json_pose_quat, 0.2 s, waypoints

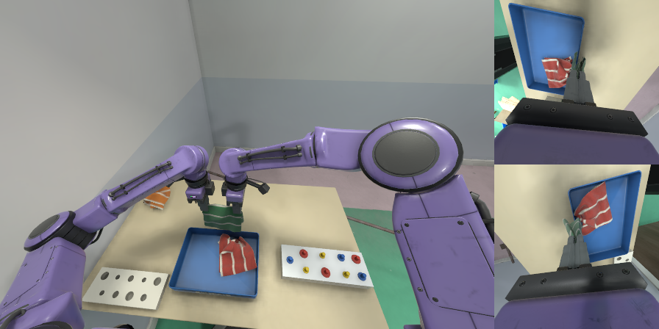R 440 55 1017, -11 1 -99, -99 6 11, 4. L 444 173 1017, -11 -3 -99, 99 -5 -10, 3. Base. Head 3 44. Camera 132 5 1536, 72 4 -70, 5 -100 0
{"right": {"position": [0.440, 0.055, 1.017], "rotation": [0.037, 0.685, -0.727, -0.039], "gripper": 0.004}, "left": {"position": [0.444, 0.173, 1.017], "rotation": [0.027, -0.723, -0.688, 0.047], "gripper": 0.003}, "base": [0.000, 0.000, 0.000], "head": [0.053, 0.769]}

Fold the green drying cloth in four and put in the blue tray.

{"right": {"position": [0.438, 0.057, 1.017], "rotation": [0.040, 0.684, -0.727, -0.042], "gripper": 0.001}, "left": {"position": [0.442, 0.174, 1.017], "rotation": [0.029, -0.723, -0.688, 0.051], "gripper": 0.001}}
